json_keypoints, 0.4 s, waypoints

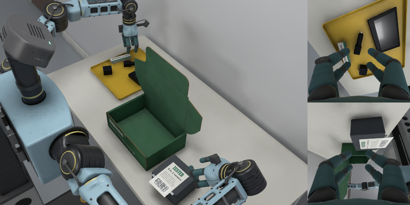R 377 -390 164, 0 69 -72, -100 0 0, 29, tips 19 -23 131, 19 23 131, -19 23 131, -19 -23 131. L 592 323 114, -1 0 -100, -33 -94 0, 38, tips 19 27 131, 19 -27 131, -19 -27 131, -19 27 131. Base. Camera -68 -738 1020, 42 56 -72, 80 -60 1
{"right": {"points": [376.7, -473.0, 250.2, 401.7, -389.9, 163.8, 352.5, -389.7, 163.7], "thumb": [18.6, -22.5, 131.0], "index": [18.6, 22.9, 131.1], "middle": [-18.6, 22.9, 131.1], "ring": [-18.6, -22.8, 131.1]}, "left": {"points": [593.3, 322.7, 234.5, 582.5, 295.2, 114.6, 601.9, 349.8, 114.4], "thumb": [18.6, 27.1, 131.2], "index": [18.6, -27.0, 130.8], "middle": [-18.6, -27.0, 130.8], "ring": [-18.6, 27.0, 130.8]}, "base": [0.0, 0.0, 0.000]}

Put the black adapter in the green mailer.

{"right": {"points": [376.6, -472.8, 250.4, 401.5, -389.7, 164.0, 352.4, -389.6, 163.9], "thumb": [18.6, -22.7, 131.1], "index": [18.6, 22.7, 131.2], "middle": [-18.6, 22.7, 131.2], "ring": [-18.6, -22.7, 131.2]}, "left": {"points": [599.1, 320.4, 224.7, 584.1, 295.5, 104.7, 614.5, 345.2, 104.7], "thumb": [18.6, 27.2, 131.5], "index": [18.6, -27.1, 130.8], "middle": [-18.6, -27.1, 130.8], "ring": [-18.6, 27.1, 130.8]}, "base": [-0.1, 0.0, 0.000]}
